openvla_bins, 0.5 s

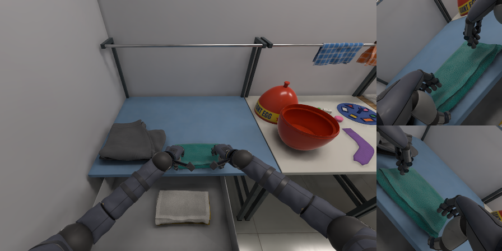R 141 169 788, -5 63 78, -29 -76 59, 58, tips 15 11 124, 21 83 125, 4 83 125, -13 84 122, -28 86 109. L -44 174 784, 4 62 78, -26 76 -59, 58, tips 15 -10 125, 21 -83 125, 4 -83 125, -13 -83 122, -27 -86 109. Base. Head 0 42. Camera 1479, 0 -74 -67

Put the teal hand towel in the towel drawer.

128 137 136 126 128 128 154 128 128 128 128 128 128 128 128 128 128 128 128 128 128 128 128 137 136 126 128 128 154 128 128 128 128 128 128 128 128 128 128 128 128 128 128 128 128 128 128 128 128
